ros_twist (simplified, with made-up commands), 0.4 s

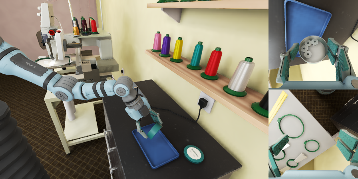R 553 -212 176, 0 0 -100, 0 100 0, 120. L 608 395 84, 47 17 -87, 37 86 36, 74. Camera 705 -21 530, -34 79 -52, 92 40 1

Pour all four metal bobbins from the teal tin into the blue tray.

right_twist: {linear: {x: 0.000, y: 0.000, z: 0.000}, angular: {x: 0.00, y: 0.00, z: 0.00}}
right_gripper: {position: 0.120}
left_twist: {linear: {x: 0.051, y: -0.022, z: -0.018}, angular: {x: -0.22, y: -0.21, z: 0.22}}
left_gripper: {position: 0.065}
